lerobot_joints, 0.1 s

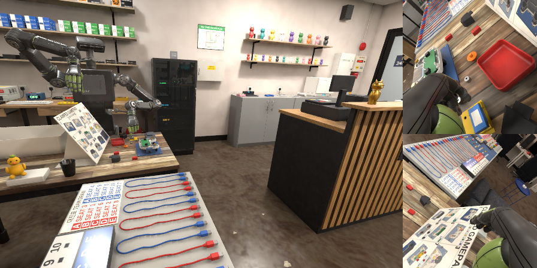R joints 142 24 -114 115 95 -69 87, 424 -44 1107, 0 0 -100, 100 0 0, 96, tips 15 -12 123, 21 106 124, 4 106 125, -13 107 122, -28 104 102. L joints 3 51 -32 134 16 -76 50, 364 223 773, 0 1 -100, -100 5 0, 37, tips 15 -11 124, 15 -83 126, 6 -43 74, -10 -40 65, -22 -39 59. Torso joints 380. Base. Camera 1747 137 1244, -86 40 -32, 41 91 4
{"right_j1.pos": 142.0, "right_j2.pos": 24.1, "right_j3.pos": -113.8, "right_j4.pos": 115.4, "right_j5.pos": 95.4, "right_j6.pos": -68.6, "right_j7.pos": 87.3, "right_grip.pos": 100, "right_thumb_x.pos": 15.0, "right_thumb_y.pos": -12.0, "right_thumb_z.pos": 123.1, "right_index_x.pos": 21.1, "right_index_y.pos": 105.6, "right_index_z.pos": 124.2, "right_middle_x.pos": 4.0, "right_middle_y.pos": 106.3, "right_middle_z.pos": 125.3, "right_ring_x.pos": -12.5, "right_ring_y.pos": 106.7, "right_ring_z.pos": 121.6, "right_little_x.pos": -28.1, "right_little_y.pos": 104.4, "right_little_z.pos": 102.2, "left_j1.pos": 3.1, "left_j2.pos": 51.2, "left_j3.pos": -31.5, "left_j4.pos": 133.8, "left_j5.pos": 15.9, "left_j6.pos": -76.0, "left_j7.pos": 50.2, "left_grip.pos": 39, "left_thumb_x.pos": 15.2, "left_thumb_y.pos": -11.1, "left_thumb_z.pos": 124.5, "left_index_x.pos": 15.1, "left_index_y.pos": -83.3, "left_index_z.pos": 125.7, "left_middle_x.pos": 6.1, "left_middle_y.pos": -43.3, "left_middle_z.pos": 74.1, "left_ring_x.pos": -9.8, "left_ring_y.pos": -40.5, "left_ring_z.pos": 65.0, "left_little_x.pos": -21.6, "left_little_y.pos": -39.2, "left_little_z.pos": 59.0, "t1.pos": 379.7, "forward.pos": 0.0, "left.pos": 0.0, "turn_left.pos": 0.0}

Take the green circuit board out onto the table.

{"right_j1.pos": 142.0, "right_j2.pos": 24.1, "right_j3.pos": -113.8, "right_j4.pos": 115.4, "right_j5.pos": 95.4, "right_j6.pos": -68.6, "right_j7.pos": 87.3, "right_grip.pos": 100, "right_thumb_x.pos": 14.9, "right_thumb_y.pos": -12.0, "right_thumb_z.pos": 123.1, "right_index_x.pos": 21.1, "right_index_y.pos": 105.6, "right_index_z.pos": 124.2, "right_middle_x.pos": 3.9, "right_middle_y.pos": 106.3, "right_middle_z.pos": 125.3, "right_ring_x.pos": -12.6, "right_ring_y.pos": 106.7, "right_ring_z.pos": 121.6, "right_little_x.pos": -28.2, "right_little_y.pos": 104.3, "right_little_z.pos": 102.2, "left_j1.pos": 3.4, "left_j2.pos": 51.1, "left_j3.pos": -31.6, "left_j4.pos": 133.8, "left_j5.pos": 16.0, "left_j6.pos": -76.2, "left_j7.pos": 50.1, "left_grip.pos": 41, "left_thumb_x.pos": 15.1, "left_thumb_y.pos": -9.2, "left_thumb_z.pos": 124.4, "left_index_x.pos": 15.1, "left_index_y.pos": -84.4, "left_index_z.pos": 125.7, "left_middle_x.pos": 6.1, "left_middle_y.pos": -43.4, "left_middle_z.pos": 74.3, "left_ring_x.pos": -9.8, "left_ring_y.pos": -40.6, "left_ring_z.pos": 64.9, "left_little_x.pos": -21.5, "left_little_y.pos": -39.0, "left_little_z.pos": 59.5, "t1.pos": 379.7, "forward.pos": 0.0, "left.pos": 0.0, "turn_left.pos": 0.0}
